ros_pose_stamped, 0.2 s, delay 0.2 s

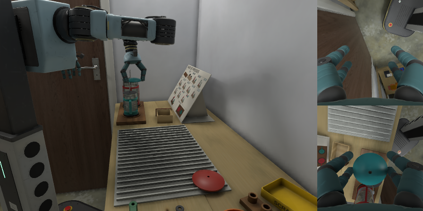R 377 -232 1009, -18 -18 -97, -70 71 0, 64, tips 19 -40 131, 19 40 131, -19 43 131, -19 -43 131. L 383 203 999, 0 1 -100, -97 -26 0, 80, tips 19 48 131, 19 -48 131, -19 -48 131, -19 48 131. Base. Camera -480 -764 1201, 86 40 -32, 42 -91 -1
right_pose: {position: {x: 0.3775, y: -0.2320, z: 1.0087}, orientation: {x: 0.376, y: -0.917, z: 0.051, w: 0.121}}
right_gripper: {position: 0.0638}
right_thumb: {thumb_x: 0.0187, thumb_y: -0.0402, thumb_z: 0.1312}
right_index: {index_x: 0.0186, index_y: 0.0399, index_z: 0.1314}
right_middle: {middle_x: -0.0186, middle_y: 0.0431, middle_z: 0.1310}
right_ring: {ring_x: -0.0186, ring_y: -0.0433, ring_z: 0.1310}
left_pose: {position: {x: 0.3831, y: 0.2029, z: 0.9992}, orientation: {x: -0.794, y: 0.608, z: 0.001, w: 0.002}}
left_gripper: {position: 0.0799}
left_thumb: {thumb_x: 0.0190, thumb_y: 0.0480, thumb_z: 0.1312}
left_index: {index_x: 0.0186, index_y: -0.0480, index_z: 0.1313}
left_middle: {middle_x: -0.0186, middle_y: -0.0481, middle_z: 0.1315}
left_ring: {ring_x: -0.0186, ring_y: 0.0482, ring_z: 0.1314}
base: {forward: 0.0000, left: 0.0000, turn_left: 0.000}

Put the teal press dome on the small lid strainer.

right_pose: {position: {x: 0.4261, y: -0.1736, z: 1.0246}, orientation: {x: 0.412, y: -0.902, z: 0.054, w: 0.119}}
right_gripper: {position: 0.0642}
right_thumb: {thumb_x: 0.0187, thumb_y: -0.0404, thumb_z: 0.1312}
right_index: {index_x: 0.0186, index_y: 0.0402, index_z: 0.1314}
right_middle: {middle_x: -0.0186, middle_y: 0.0201, middle_z: 0.1290}
right_ring: {ring_x: -0.0186, ring_y: -0.0213, ring_z: 0.1290}
left_pose: {position: {x: 0.3832, y: 0.2036, z: 0.9989}, orientation: {x: -0.794, y: 0.608, z: 0.001, w: 0.002}}
left_gripper: {position: 0.0804}
left_thumb: {thumb_x: 0.0190, thumb_y: 0.0482, thumb_z: 0.1312}
left_index: {index_x: 0.0186, index_y: -0.0483, index_z: 0.1312}
left_middle: {middle_x: -0.0186, middle_y: -0.0484, middle_z: 0.1314}
left_ring: {ring_x: -0.0186, ring_y: 0.0480, ring_z: 0.1313}
base: {forward: -0.0002, left: -0.0001, turn_left: 0.000}
